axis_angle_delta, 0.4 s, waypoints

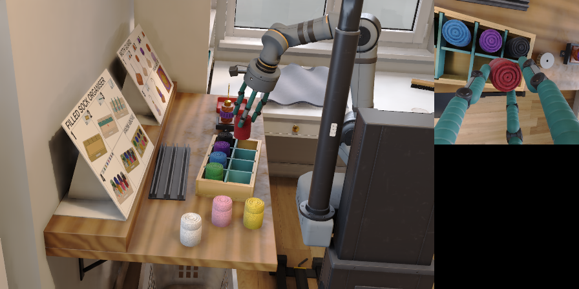R 367 356 177, 23 25 -94, 62 71 34, 55. Base. Camera -1170 422 839, 90 1 -45, 4 -100 6

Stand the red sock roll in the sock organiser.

position: 4.8 -2.2 -1.3; rotation: 0.01 -0.05 -1.00 5.2; gripper: 4.8
base: -0.1 0.0 0.0
